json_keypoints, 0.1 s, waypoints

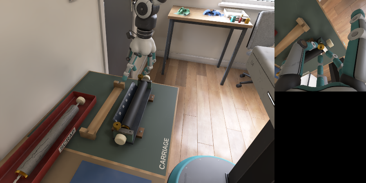R 544 -117 113, 4 -1 -100, -100 2 -4, 35, tips 0 -25 147, 106 -34 135, 15 20 146, -15 21 147, -109 -35 133. Base. Camera 398 515 495, 19 -77 -61, -96 -27 4
{"arm": {"points": [539.2, -115.8, 233.2, 571.6, -117.8, 114.5, 516.6, -116.7, 112.2], "thumb": [0.0, -25.4, 146.5], "index": [105.9, -34.4, 134.9], "middle": [15.3, 20.5, 146.5], "ring": [-14.7, 20.8, 146.7], "little": [-108.6, -35.3, 132.8]}, "base": [0.0, 0.0, 0.000]}

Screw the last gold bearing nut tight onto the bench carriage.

{"arm": {"points": [533.6, -112.0, 242.6, 577.3, -116.0, 127.3, 519.9, -115.9, 120.0], "thumb": [0.0, -26.4, 146.5], "index": [112.9, -36.4, 129.9], "middle": [15.3, 21.5, 146.4], "ring": [-15.7, 20.8, 146.7], "little": [-112.7, -36.7, 129.5]}, "base": [0.1, 0.0, 0.000]}
